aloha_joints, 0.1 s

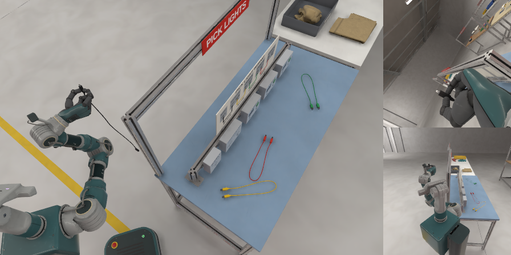R joints 71 6 -15 125 -62 -106 89, 461 -277 1541, 92 -38 12, -38 -92 0, 1, tips 18 34 106, 19 56 108, 6 45 63, -10 43 56, -22 42 51. Torso joints 797. Base. Camera -251 -570 2252, 50 -6 -86, -27 -96 -9
[1.232, 0.100, -0.266, 2.188, -1.084, -1.852, 1.552, 0.01, 0.018, 0.034, 0.106, 0.019, 0.056, 0.108, 0.006, 0.045, 0.063, -0.010, 0.043, 0.056, -0.022, 0.042, 0.051, 0.797, 0.000, 0.000, 0.000]

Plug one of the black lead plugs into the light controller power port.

[1.232, 0.101, -0.265, 2.188, -1.083, -1.852, 1.552, 0.00, 0.018, 0.041, 0.104, 0.020, 0.048, 0.104, 0.006, 0.045, 0.063, -0.010, 0.043, 0.056, -0.022, 0.042, 0.051, 0.797, -0.051, -0.033, 0.090]
